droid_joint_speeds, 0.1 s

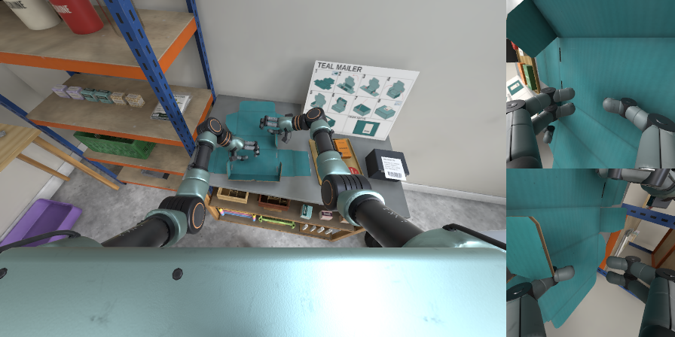R joints 38 0 47 58 -70 -106, 676 -50 86, 31 80 -52, -20 59 78, 40, tips 0 -30 129, 12 28 131, -12 28 131. L joints 28 -9 64 32 -88 -86, 560 7 29, 1 -65 -76, 0 76 -65, 35, tips 0 25 127, 12 -28 131, -12 -28 130. Torso joints 703. Base. Head 0 60. Camera 115 1 688, 50 0 -86, 0 -100 0

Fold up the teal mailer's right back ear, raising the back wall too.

[-0.07, 0.16, 0.06, 0.59, -0.48, 0.16, 0.68, 0.000, 0.000, 0.000, 0.000, 0.000, 0.000, 0.000, 0.000, 0.000, 0.00, 0.00, 0.01, -0.01, 0.00, 0.00, 0.65, 0.000, 0.000, 0.000, 0.000, 0.000, 0.000, 0.000, 0.000, 0.000, -0.001, 0.000, 0.000, 0.00, 0.00, 0.00]
